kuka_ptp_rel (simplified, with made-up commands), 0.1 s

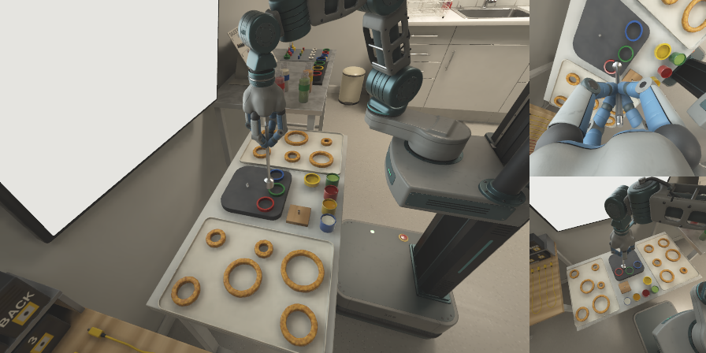R joints 25 -63 20 87 -2 73 -129, 528 187 257, -1 1 -100, -98 19 1, 3, tips 0 -9 156, 11 0 157, 0 13 157, -11 0 157. Torso joints 581. Base. Camera 351 716 632, 25 -69 -67, -96 -29 -6

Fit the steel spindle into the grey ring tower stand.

PTP_REL {A1 -0.46, A2 2.36, A3 2.48, A4 -2.98, A5 0.53, A6 0.62, A7 -6.18}
GRIP(0.0)
